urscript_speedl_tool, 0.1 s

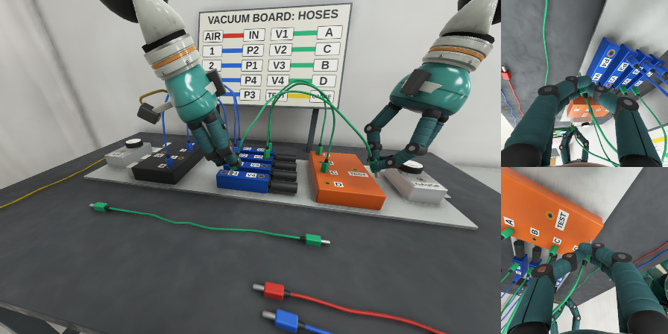R 228 138 286, -30 95 1, 29 10 -95, 0, tips 0 -7 144, 12 -1 143, -12 14 147. L -38 135 286, 34 92 20, -9 -18 98, 0, tips 0 9 144, 12 2 143, -12 -13 148. Base. Head 0 29. Camera 247, 0 48 88, 100 0 0

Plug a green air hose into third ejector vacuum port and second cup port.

speedl(in_tool([0.025, -0.167, -0.027, 0.32, -0.56, 0.00]), a=5) # right
rq_move(255) # right
set_thumb([0.000, 0.013, -0.009]) # right
set_index([0.000, -0.012, -0.004]) # right
set_middle([0.000, -0.011, -0.005]) # right
speedl(in_tool([-0.079, 0.091, 0.011, -0.43, -0.31, -0.37]), a=5) # left
rq_move(255) # left
set_thumb([0.000, 0.000, 0.000]) # left
set_index([0.000, 0.000, 0.000]) # left
set_middle([0.000, 0.000, 0.000]) # left
set_base([0.000, 0.000, 0.00])
set_head([0.00, 0.00])
